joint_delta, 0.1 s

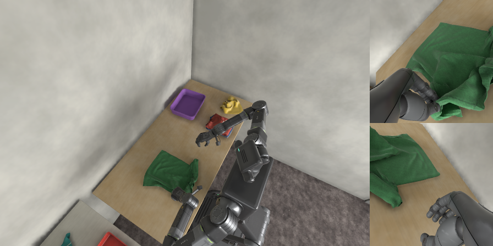R joints 40 81 -71 131 42 -39 35, 332 -261 103, 1 0 -100, 86 51 1, 30, tips 15 24 124, 21 69 125, 4 69 125, -13 70 122, -28 72 109. L joints 48 56 -92 139 10 -74 78, 292 145 74, 0 0 -100, -97 25 0, 0, tips 16 -38 126, 22 -52 126, 6 -51 127, -13 -47 122, -27 -49 109. Torso joints 346. Base. Camera 76 456 1383, 30 -52 -80, -87 -50 0

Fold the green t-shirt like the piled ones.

R500500500499500500500501t500500500i500500500m500500500l500499500 L496509499499495509499500t503463481i497521490m499512493r500499500l500500500 B500500500
